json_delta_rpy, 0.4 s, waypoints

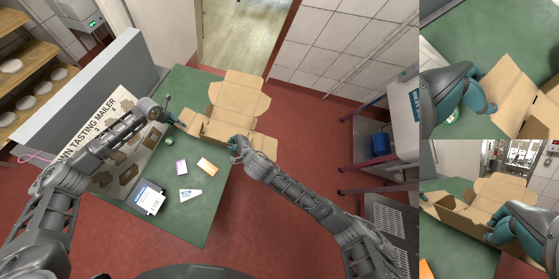R 475 -70 938, 16 41 -90, 98 -14 11, 0, tips 16 41 124, 22 54 125, 4 53 124, -12 52 120. L 588 181 916, -9 -71 -70, -57 -54 62, 39, tips 14 -20 125, 21 -74 125, 4 -74 126, -13 -76 121. Base. Head 5 66. Camera 219 5 1567, 41 3 -91, 8 -100 0

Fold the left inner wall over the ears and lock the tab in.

{"right": {"position": {"x": 6.0, "y": 41.8, "z": -28.8}, "rotation": {"roll": -1.5, "pitch": -6.9, "yaw": 3.5}, "thumb": {"thumb_x": 1.1, "thumb_y": 28.9, "thumb_z": -15.0}, "index": {"index_x": -2.3, "index_y": -19.5, "index_z": -9.4}, "middle": {"middle_x": 0.0, "middle_y": -7.2, "middle_z": -4.1}, "ring": {"ring_x": -0.2, "ring_y": -2.1, "ring_z": -1.1}}, "left": {"position": {"x": 2.6, "y": 16.4, "z": 33.5}, "rotation": {"roll": -0.7, "pitch": -10.8, "yaw": -9.4}, "grip": 0.79, "thumb": {"thumb_x": 0.7, "thumb_y": 18.4, "thumb_z": -1.0}, "index": {"index_x": 0.0, "index_y": -23.2, "index_z": -1.0}, "middle": {"middle_x": 0.0, "middle_y": -17.8, "middle_z": -1.0}, "ring": {"ring_x": 0.3, "ring_y": -16.1, "ring_z": 0.0}}, "base": {"forward": 0.0, "left": 0.1, "turn_left": 0.0}}
